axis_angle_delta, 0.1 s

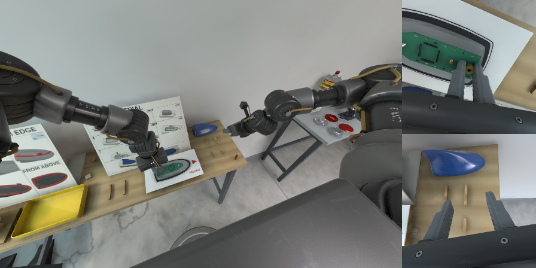R 512 -308 145, 65 14 -74, 21 -98 0, 50. L 454 68 59, 0 0 -100, -15 99 0, 12. Base. Camera 125 -26 625, 63 -22 -75, -32 -95 0

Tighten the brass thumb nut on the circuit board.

right position: 0.0 0.0 0.0
left position: 0.0 0.0 0.0; rotation: 0.09 -0.67 0.74 0.1; gripper: 0.9
